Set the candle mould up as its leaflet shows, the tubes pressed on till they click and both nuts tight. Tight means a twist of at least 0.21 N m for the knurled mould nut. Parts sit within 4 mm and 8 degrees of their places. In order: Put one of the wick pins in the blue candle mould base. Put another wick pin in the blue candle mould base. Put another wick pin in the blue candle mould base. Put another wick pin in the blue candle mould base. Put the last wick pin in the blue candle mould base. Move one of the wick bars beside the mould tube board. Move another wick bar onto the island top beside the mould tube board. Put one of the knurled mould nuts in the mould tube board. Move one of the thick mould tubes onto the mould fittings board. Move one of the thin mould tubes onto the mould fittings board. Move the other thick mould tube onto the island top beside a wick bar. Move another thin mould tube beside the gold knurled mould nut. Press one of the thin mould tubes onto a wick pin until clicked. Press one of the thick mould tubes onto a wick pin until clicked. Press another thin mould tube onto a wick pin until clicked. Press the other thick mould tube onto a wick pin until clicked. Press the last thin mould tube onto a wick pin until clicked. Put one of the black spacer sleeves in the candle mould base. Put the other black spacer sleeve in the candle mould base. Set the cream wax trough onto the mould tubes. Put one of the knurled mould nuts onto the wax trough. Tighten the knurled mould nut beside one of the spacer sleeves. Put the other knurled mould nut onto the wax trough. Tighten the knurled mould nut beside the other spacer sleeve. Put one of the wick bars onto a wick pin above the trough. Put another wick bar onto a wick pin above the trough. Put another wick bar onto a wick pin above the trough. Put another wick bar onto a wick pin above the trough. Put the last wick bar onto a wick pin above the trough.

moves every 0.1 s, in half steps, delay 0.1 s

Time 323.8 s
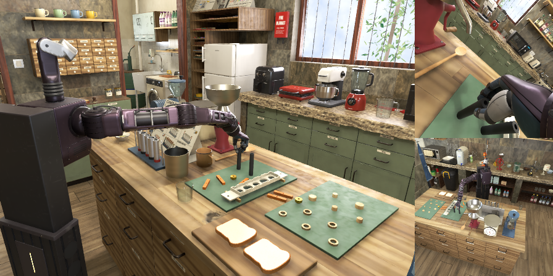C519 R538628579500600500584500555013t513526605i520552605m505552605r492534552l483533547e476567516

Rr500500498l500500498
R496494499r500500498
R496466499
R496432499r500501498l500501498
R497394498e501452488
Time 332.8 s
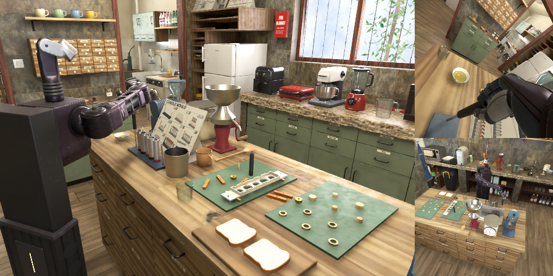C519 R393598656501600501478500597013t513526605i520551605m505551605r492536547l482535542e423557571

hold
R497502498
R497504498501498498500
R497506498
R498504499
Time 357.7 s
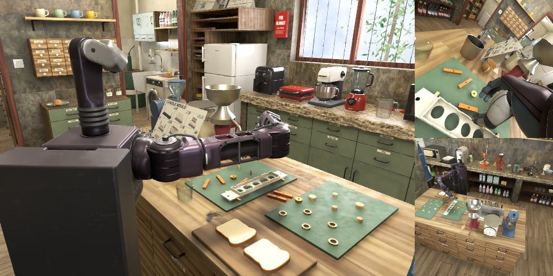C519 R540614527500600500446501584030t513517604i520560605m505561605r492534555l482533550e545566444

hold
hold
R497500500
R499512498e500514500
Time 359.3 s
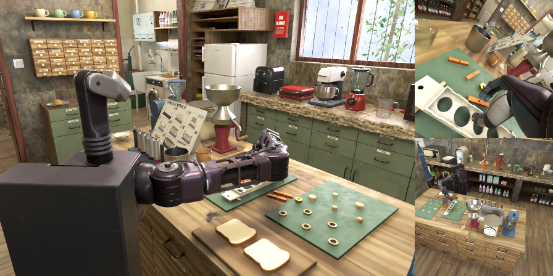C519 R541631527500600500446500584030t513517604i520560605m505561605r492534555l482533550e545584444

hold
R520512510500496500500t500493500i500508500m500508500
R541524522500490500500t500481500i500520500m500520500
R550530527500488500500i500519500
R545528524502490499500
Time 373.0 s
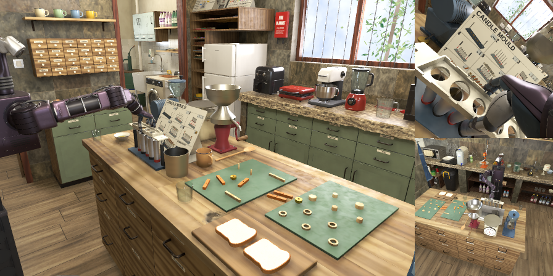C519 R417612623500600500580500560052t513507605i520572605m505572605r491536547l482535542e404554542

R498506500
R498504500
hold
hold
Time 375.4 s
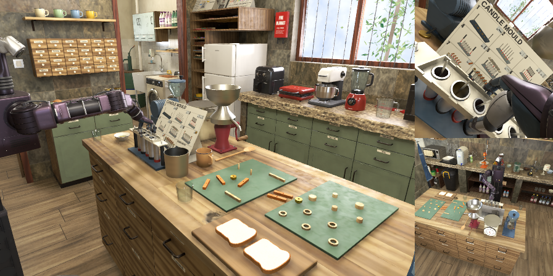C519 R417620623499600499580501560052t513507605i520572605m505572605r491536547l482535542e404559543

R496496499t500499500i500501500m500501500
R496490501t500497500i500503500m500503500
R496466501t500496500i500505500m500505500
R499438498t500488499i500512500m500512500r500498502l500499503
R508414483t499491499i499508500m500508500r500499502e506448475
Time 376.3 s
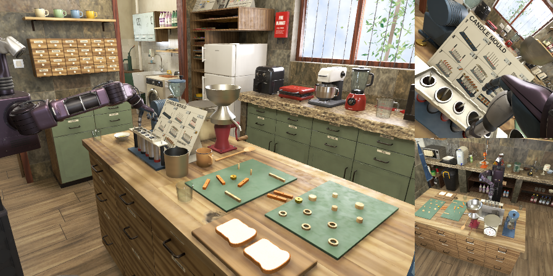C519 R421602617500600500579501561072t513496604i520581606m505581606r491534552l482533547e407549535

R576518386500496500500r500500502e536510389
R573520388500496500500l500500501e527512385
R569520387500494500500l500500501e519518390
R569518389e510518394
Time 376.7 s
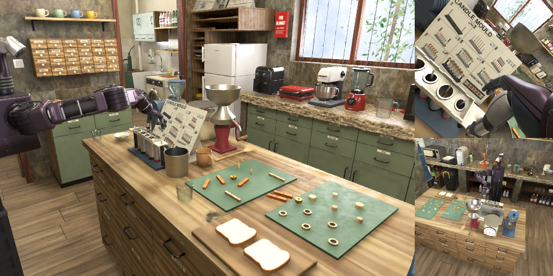C519 R436605595500600500578500563070t513498605i520580606m505581606r491534555l482532549e414550513

R571520387500496500500
R573518388500496500500
R574520386498496500500
R573518388498496500500
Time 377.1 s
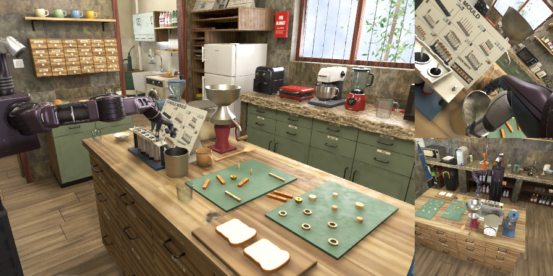C519 R450609573499600500576500566070t513498604i520580606m505581606r491534555l482532550e415555493

R571518389500496500500
R571520387500496500500e485516439
R573520388500496500500
R570518391500496498500
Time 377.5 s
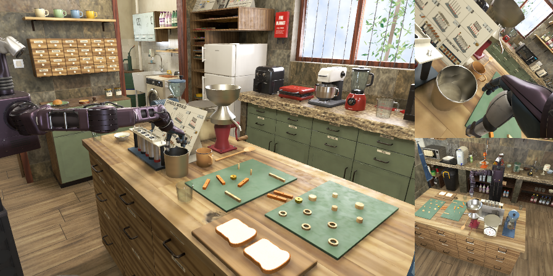C519 R465613551499600500574501568070t513498604i520580606m505581606r491534555l482532550e413559479

R567518398500496498500
R552514418
R538508441
R520504468499498498500
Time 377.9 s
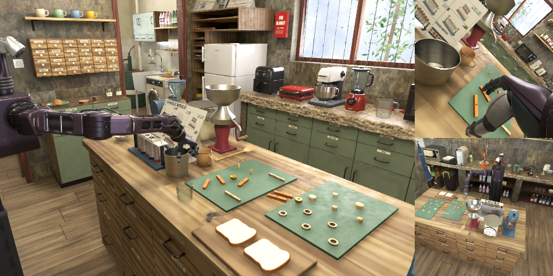C519 R478617531499600501572500569070t513498604i520580606m505581606r491534555l482532550e411562473

hold
hold
hold
B503497502
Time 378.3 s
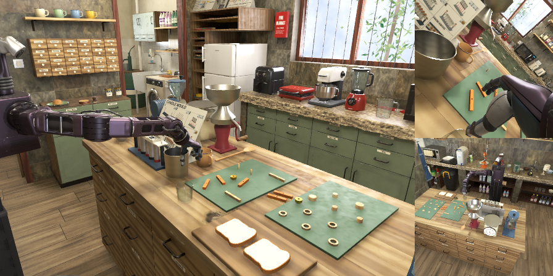C519 R481617527500600500571500570070t513498604i520580606m505581606r491534555l482532550e411563472

B511490508
B522479516
R507504504500500502500 B532469523
B539463527
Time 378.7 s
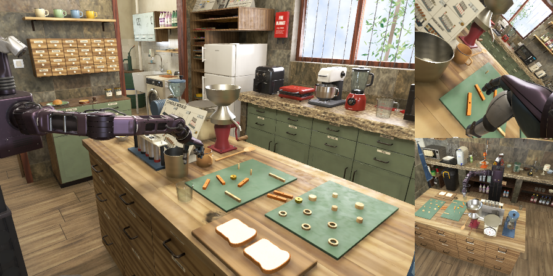C519 R485616531501600500570499572070t513498604i520580606m505581606r491534555l482532550e418563475

B542461529
B540463528
B535467525
B526476518
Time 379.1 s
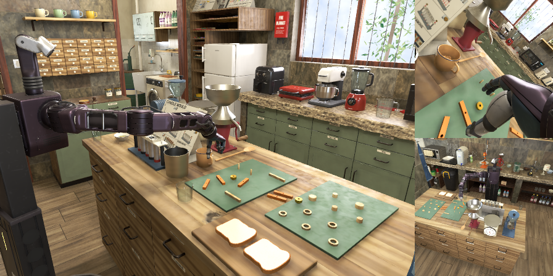C519 R509618549499600500564500577070t513498604i520580606m505581606r491534555l482532550e444563487

B514487510
R489494496
hold
hold
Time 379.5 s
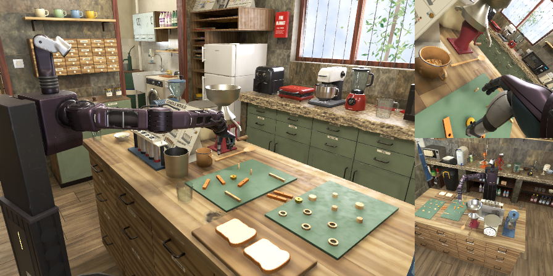C519 R517618557499600500561501579070t513498604i520580606m505581606r491534555l482532550e455563492

hold
hold
hold
hold
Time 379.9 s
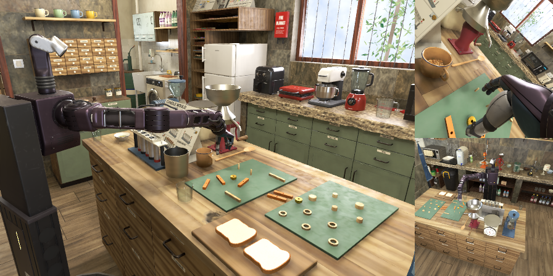C519 R516618556500600500561500579070t513498604i520580606m505581606r491534555l482532550e455563493

hold
R511526494t500512500i500490500m500489500
R528558489
R544588485t500511500i500491500m500489500
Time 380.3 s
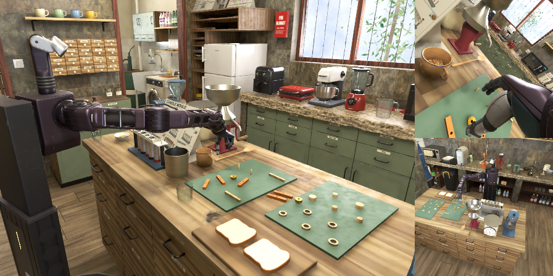C519 R517619556500600500561500579065t513500605i520578606m505579606r491534555l482532550e455564494

R550594483t500509500i500491500
R543584484t500504500i500497500m500495500
R530562488t500503500i500495500m500495500
R516536493t500502499i500497499m500497499
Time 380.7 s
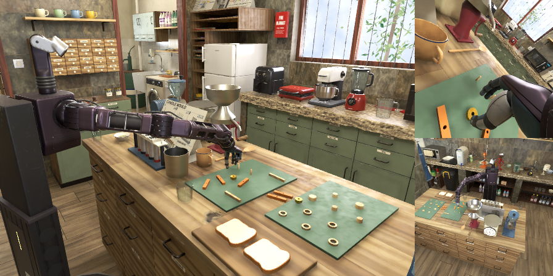C519 R526636553499600500561501579041t513513605i520566606m505567606r491534555l482532550e456574505

R504516495t500513498i500491499m500493498r500500499l500501499
Rt500504499i500497499m500497499r500500501l500501500
Rt500498500i500501500m500501500l500500501
Rt500494501m500503501r500500501
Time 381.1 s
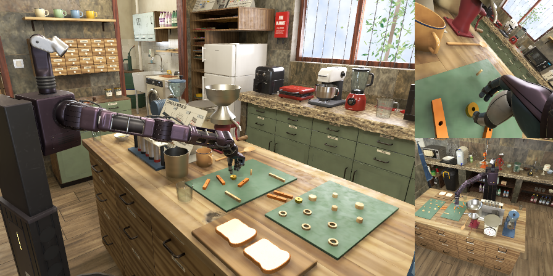C519 R529641552499600500561500579027t513521603i520560605m505561604r491534555l482533549e456579512

hold
Ri500501500
hold
R496498500
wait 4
R494496500
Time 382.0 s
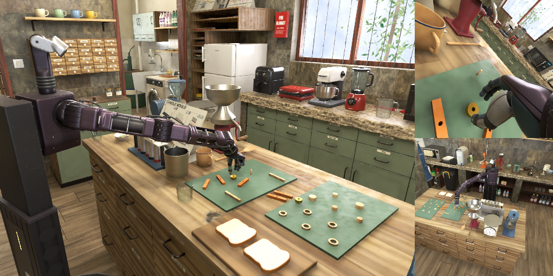C519 R529641552500600500561500579036t513515604i520563605m505564605r491534556l482533550e456579512

hold
hold
hold
R496514499501502498500
R494530498
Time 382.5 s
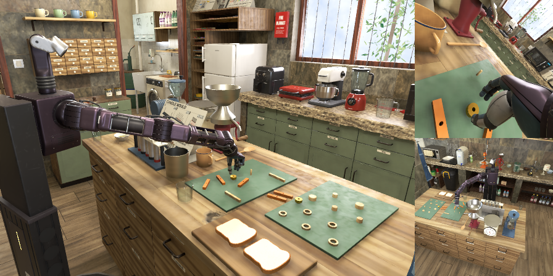C519 R528641552500600500561500579036t513515604i520563605m505564605r491534556l482533550e456579511

R494538498
R496534500
R496520500
hold
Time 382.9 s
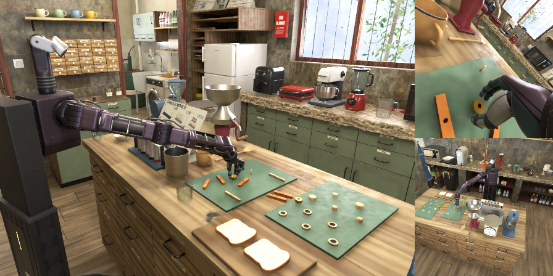C519 R528647552500600501562499579036t513515604i520563605m505564605r491534556l482533550e455583514

hold
hold
Rt500505500i500495500m500495500
hold
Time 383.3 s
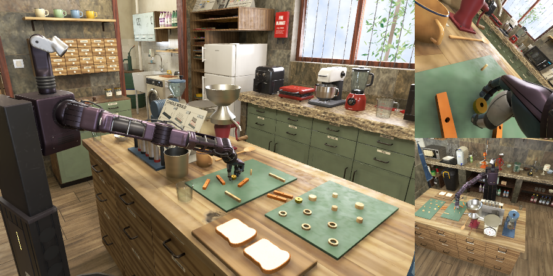C519 R528648552500600500562500579036t513515604i520563605m505564605r491534556l482533550e454584516

R496498500t500505500m500495500
Rt500504500i500496500m500495500
Rt500504500i500496500m500495500
Rt500499500i500496500m500495500
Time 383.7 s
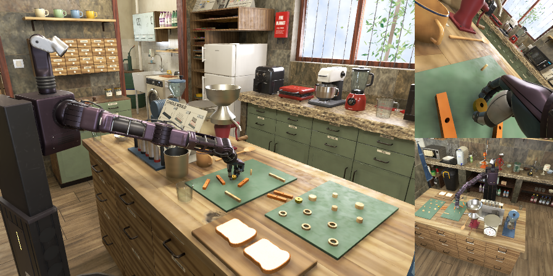C519 R528648552500600500561500579025t513520604i520558605m505558605r491534556l482533550e454585516

Ri500495500m500499500
Rt500503499i500499500m500498499
Rt500510498i500499499m500497498r500500498l501500499
Rt501514497i499498499m500496498l501500498
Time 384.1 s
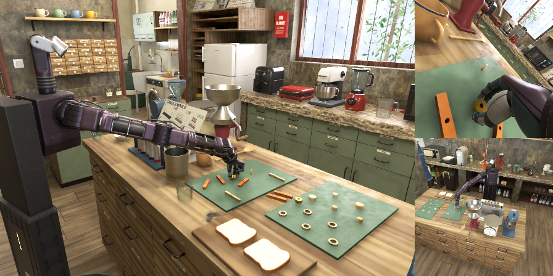C519 R528648552500600500561500579023t513519605i520554606m505555606r491534556l482533550e454585516

Rt501510498r500500497
Rl501500498
Rt500507498r500500498l501500498
Rr500500498
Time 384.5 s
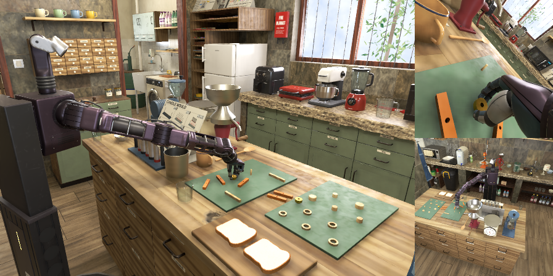C519 R528648552500600500561500579021t513522604i520556605m505556605r492534553l483533548e454585516

Rr500500498l500500498
R496492500
R496466500r500500498l500500498
R496432500
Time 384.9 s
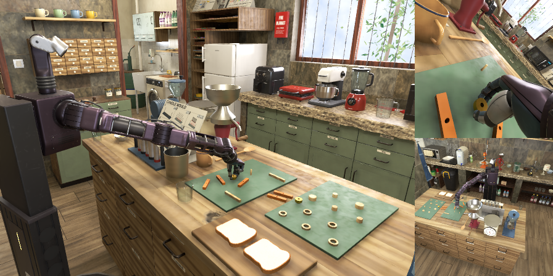C519 R528648552500600500561500579021t513522604i519555605m505556605r492533551l482533546e454584516

R489398502500498500500e512424436
R477380510500494500500t500509498i500496499m500495498r500501498l500501499
R452388531500488500500t500510498m500494498
R426410553500482500500t501511497i500495498
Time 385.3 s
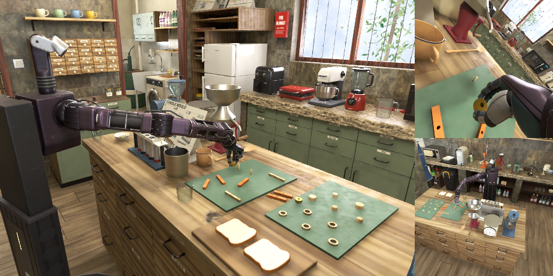C519 R526629553501600500560499580021t513522604i520555605m506556605r492534549l482533544e456572505

R402442569500476500500r500501499l500501499
R391466578499474502500
R387478583499472502500i499496499
R386482585499470502500e500482511
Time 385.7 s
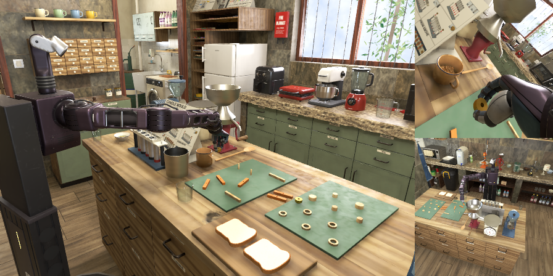C519 R508618566501600500547500588020t513522604i520555605m506556605r492535548l482534543e455564496

R386484585500470500500e503480520
R386484585500470500500i499495499r499501499l500501500
R386484585499470502500
R386482585501470503500
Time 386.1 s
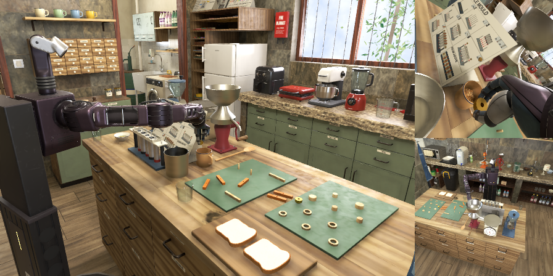C519 R487615583501600500529500596020t513523604i520555605m506556605r491535547l482535543e456561499

R386482585502472501500
R386482585500472500500e502484563
R387484583500472500500e499480570
R387484583499470502500e495484573
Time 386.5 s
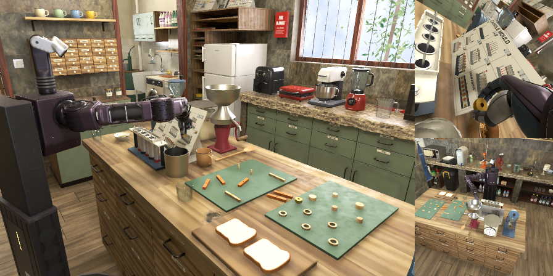C519 R466612599501600500510500600020t513523604i520555605m506556605r491536547l481535543e457558509

R389484582499472502500e491486580
R389482582500472500500e486488587
R387482581502472501500e480488591
R387484581502472501500e474490591
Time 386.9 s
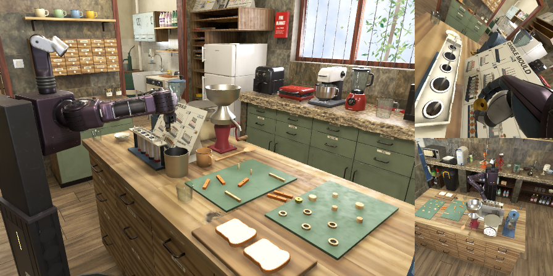C519 R444609616501600499491501600020t513523604i520555605m506556605r491536547l481535543e455555525

R387482583502472501500e465490596
R387482583500472500500
R387482581500472500500
R387484581500472500500
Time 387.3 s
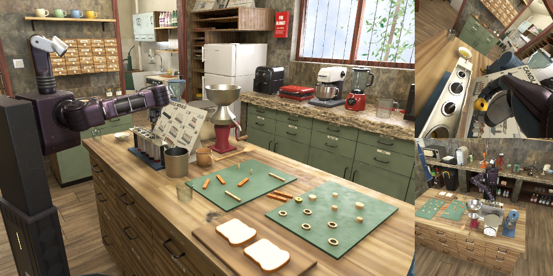C519 R423606632500600499472501596020t513523604i520555605m506556605r491536547l481535543e448553544

R390484580502472501500e435508595
R390486580502472501500e426510592
R396502576502474501500e419516589
R408524565500478500500
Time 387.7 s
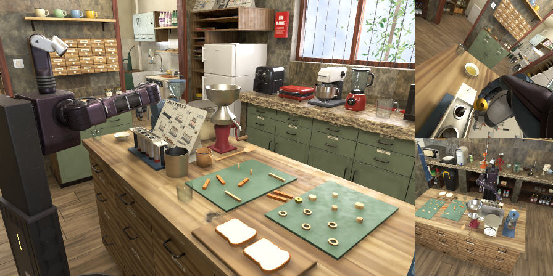C519 R402604648500600499454501589020t513523604i520555605m506556605r491536547l481535543e436555563

R438542543501484498500
R471548519
R495534502
R499516497502500501500
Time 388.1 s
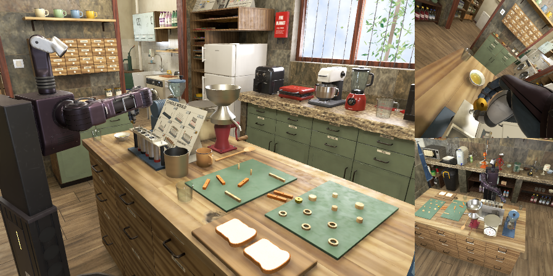C519 R392611656501600499446501584020t513523604i520555605m506556605r491536547l481535543e425561574

R498504499
hold
hold
hold
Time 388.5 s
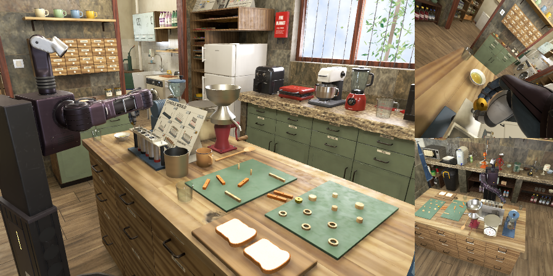C519 R392613656500600500446501584020t513523604i520555605m506556605r491536547l481535543e425562574

hold
hold
R499500497
hold
R499500497
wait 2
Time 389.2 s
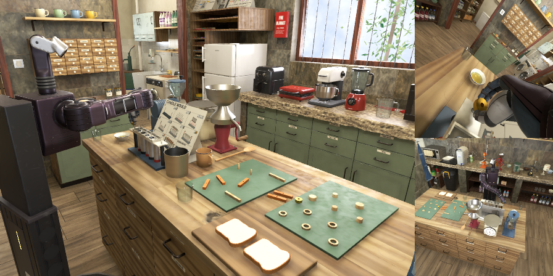C519 R392613655500600500446501584020t513523604i520555605m506556605r491536547l481535543e425562574

hold
R498500499503500499500
R500504500504500500500
R502508501504500500500
R502512501504500500500
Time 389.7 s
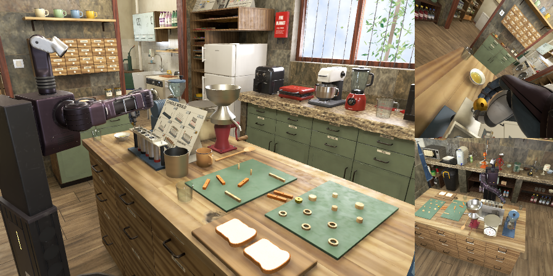C519 R392613656501600501446499584020t513523604i520555605m506556605r491536547l481535543e425563573

R500512500
R499512497
R497510497
R496512499
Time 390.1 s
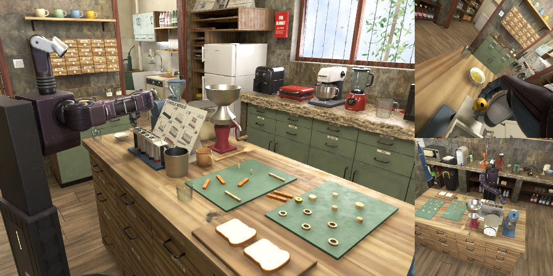C519 R393616656501600503446498584020t513523604i520555605m506556605r491536547l481535543e426564573

R498510499
hold
R498498499
hold
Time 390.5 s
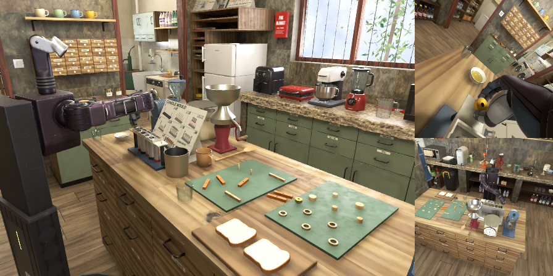C519 R393617656501600503446498584020t513523604i520555605m506556605r491536547l481535543e426565573

hold
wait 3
R499498497496500500500t500506499i500497499m499495499
R499498497493500502500t500502500i500499500m500499500
R498498499t500498500i500501500m500501500
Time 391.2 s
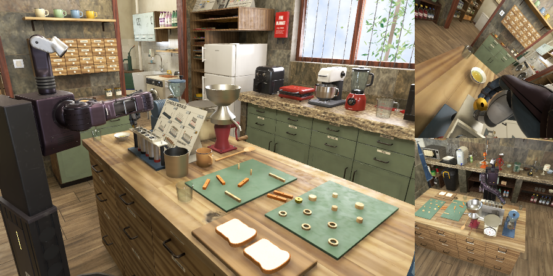C519 R393617656500600501446499584021t513523604i520556605m505556606r491536547l481535543e426565573

R496500499t500497500i500503500m501503500
R486500492
R476500484t500499500
R479498477
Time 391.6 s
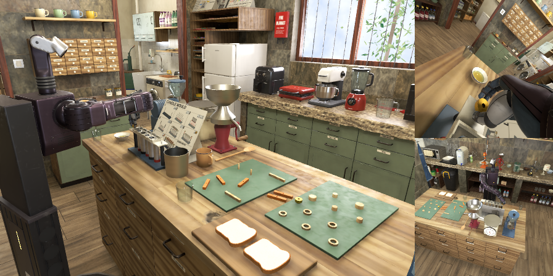C519 R391617655500600500446500584026t513520604i520558605m506559606r491536547l481535543e425565574

R495498479
R531498503i500501500r500498502l500500502
R554500532t500499500m499500499r501498503l501498504
R543502544
